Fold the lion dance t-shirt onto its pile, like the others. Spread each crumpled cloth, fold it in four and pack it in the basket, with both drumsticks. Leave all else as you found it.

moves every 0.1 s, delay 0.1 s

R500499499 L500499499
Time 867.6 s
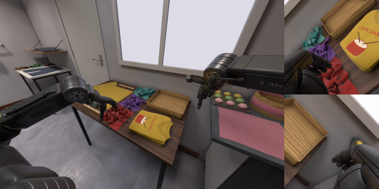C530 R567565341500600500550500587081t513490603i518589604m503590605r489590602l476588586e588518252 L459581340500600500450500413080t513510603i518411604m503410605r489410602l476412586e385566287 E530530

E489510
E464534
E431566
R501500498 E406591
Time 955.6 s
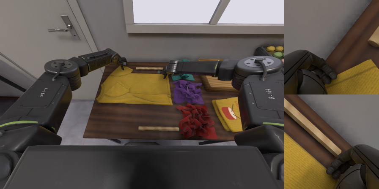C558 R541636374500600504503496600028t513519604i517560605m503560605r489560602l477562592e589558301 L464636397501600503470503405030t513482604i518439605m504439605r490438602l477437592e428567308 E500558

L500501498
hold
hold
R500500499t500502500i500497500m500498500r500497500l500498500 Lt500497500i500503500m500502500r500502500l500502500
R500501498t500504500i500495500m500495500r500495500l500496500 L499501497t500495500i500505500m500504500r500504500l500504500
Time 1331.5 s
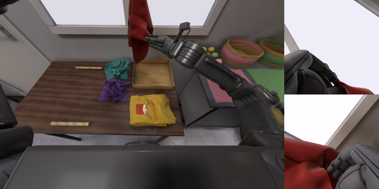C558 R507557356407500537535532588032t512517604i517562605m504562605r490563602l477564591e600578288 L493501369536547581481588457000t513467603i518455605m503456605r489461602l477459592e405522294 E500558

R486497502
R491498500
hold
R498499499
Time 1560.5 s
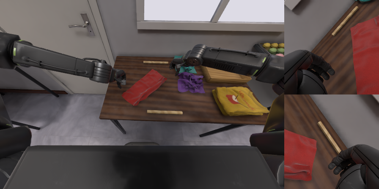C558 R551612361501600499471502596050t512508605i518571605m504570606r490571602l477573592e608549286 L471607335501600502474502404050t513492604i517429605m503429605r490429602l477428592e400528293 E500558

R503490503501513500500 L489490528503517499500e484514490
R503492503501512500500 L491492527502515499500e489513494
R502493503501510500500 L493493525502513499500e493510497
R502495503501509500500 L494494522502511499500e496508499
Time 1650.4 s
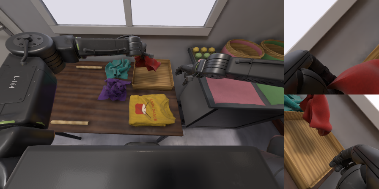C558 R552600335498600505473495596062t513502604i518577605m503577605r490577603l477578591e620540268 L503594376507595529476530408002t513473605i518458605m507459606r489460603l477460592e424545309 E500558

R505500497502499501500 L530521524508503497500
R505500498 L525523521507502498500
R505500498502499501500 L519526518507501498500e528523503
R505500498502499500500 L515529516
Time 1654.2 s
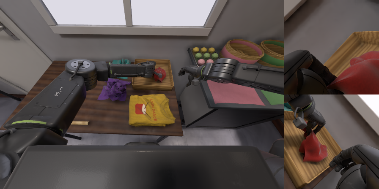C558 R556601334497599510469489595062t513502604i518577605m503577605r490577603l477578591e623544261 L519626376508595530474531409002t514473605i518458605m507459606r489460603l477460592e443568310 E500558

L500503492491500502500
L500503493491500502500
L499502494492500502500
L499502496493500502500
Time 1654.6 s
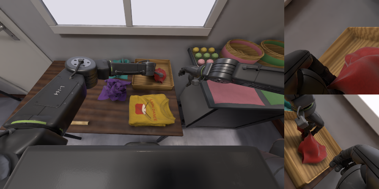C558 R556601334497599510469489595062t513502604i518577605m503577605r490577603l477578591e623544261 L519627373506598521473522406002t514473605i518458605m507459606r489460603l477460592e444566311 E500558

L499501497493500502500
L499501497494500502500
L500500498494500501500
L499500498495500501500
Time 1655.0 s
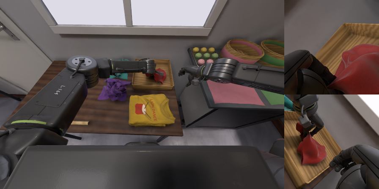C558 R556601334497599510469489595062t513502604i518577605m503577605r490577603l477578591e623544261 L519628373504599514473514405002t514473605i518458605m507459606r489460603l477460592e446565311 E500558

hold
L499500499
hold
hold
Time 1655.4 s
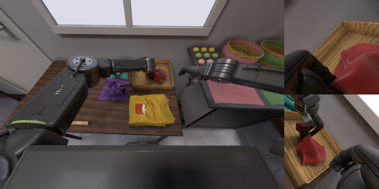C558 R556601334497599510469489595062t513502604i518577605m503577605r490577603l477578591e623544261 L519628372503599510473511404002t514473605i518458605m507459606r489460603l477460592e446564311 E500558

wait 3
L499499499498500501500
L499499499497500501500
L499500499496500501500
L499501499495500501500
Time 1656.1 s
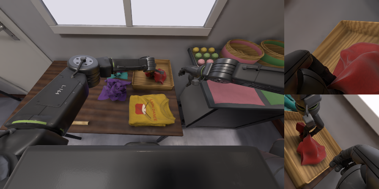C558 R556601334497599510469489595062t513502604i518577605m503577605r490577603l477578591e623544261 L519628372502600508473509404002t514473605i518458605m507459606r489460603l477460592e447564311 E500558

L499502499495500502500
L499503499494500502500
L500504499494500502500
L499505499494500501500
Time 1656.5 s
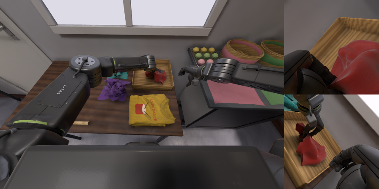C558 R556601334497599510469489595062t513502604i518577605m503577605r490577603l477578591e623544261 L519629372500600503472503404002t514473605i518458605m507459606r489460603l477460592e449564311 E500558

L499505500494500501500
L498506500494500501500
L499506500494500502500
L499507499495500502500
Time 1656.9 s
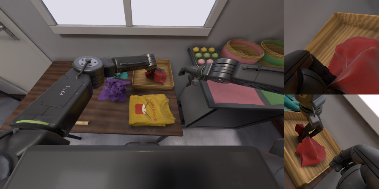C558 R556601334497599510469489595062t513502604i518577605m503577605r490577603l477578591e623544261 L519631372499600496472496404002t514473605i518458605m507459606r489460603l477460592e451565311 E500558

L499507499495500502500
L499508499496500501500
L499507499
L498507499498500500500
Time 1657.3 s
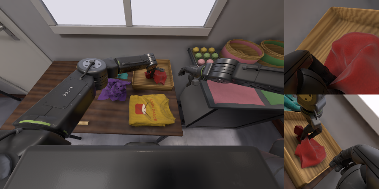C558 R556601334497599510469489595062t513502604i518577605m503577605r490577603l477578591e623544261 L519634372497600491472490404002t514473605i518458605m507459606r489460603l477460592e454567310 E500558

L498507499498500500500
L498507499498500501500
L499507499498500501500
L499508499498500501500
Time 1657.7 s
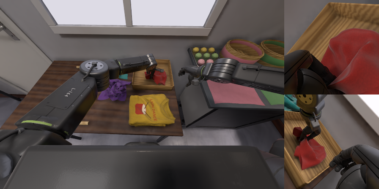C558 R556601334497599510469489595062t513502604i518577605m503577605r490577603l477578591e623544261 L518636372497599489472488405002t514473605i518458605m507459606r489460603l477460592e455568310 E500558

L499507499
hold
hold
hold
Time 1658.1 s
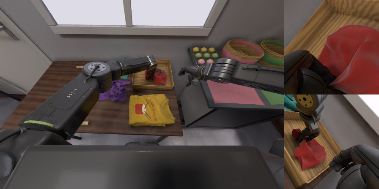C558 R556601334497599510469489595062t513502604i518577605m503577605r490577603l477578591e623544261 L518638372496599487473486405002t514473605i518458605m507459606r489460603l477460592e457570309 E500558

hold
L499501498501500499500e499507499
L499502498502500499500e497509498
L499504498503500499500e495510497
L498504498504500499500e495510498
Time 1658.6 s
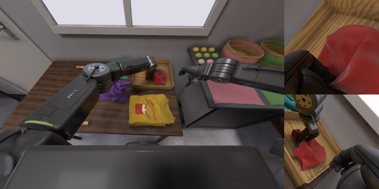C558 R556601334497599510469489595062t513502604i518577605m503577605r490577603l477578591e623544261 L518639372497599488472488405002t514473605i518458605m507459606r489460603l477460592e457571309 E500558

hold
hold
L499501499
hold
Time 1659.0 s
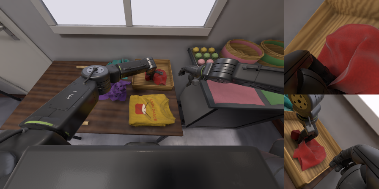C558 R556601334497599510469489595062t513502604i518577605m503577605r490577603l477578591e623544261 L518640372497600491472491404002t514473605i518458605m507459606r489460603l477460592e455573308 E500558

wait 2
Lt502473488i498515493
Lt501485495i499503499m497498499r499491502l496492502
L500499500t499509501i500479503m497481502r498473502l497475502
L500499501t499527500i500466501m499463500r499463500l500463498
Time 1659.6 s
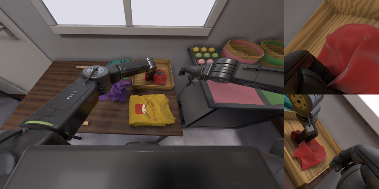C558 R556601334497599510469489595062t513502604i518577605m503577605r490577603l477578591e623544261 L518640372497600491472491404003t513472605i518456606m506457606r489456604l474455593e455573308 E500558

Lt499533499i500462498m498464498r501468498l503470496
L500500502t500523498i500478498m498471496r503478496l503483495
Lt500509499i500484496m498482496l502493497
L500500502i500488495m499489497r501498499
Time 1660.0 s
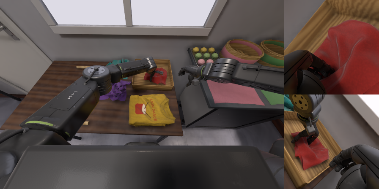C558 R556601334497599510469489595062t513502604i518577605m503577605r490577603l477578591e623544262 L518640373497600491472491404065t513501605i517424608m503421605r489420603l476422591e456573308 E500558

Li500487494m500501500
L499500501t500499500i501491494m501506502r499502501
L500499501i501497496m501507503
L500499501i500505502m501505502
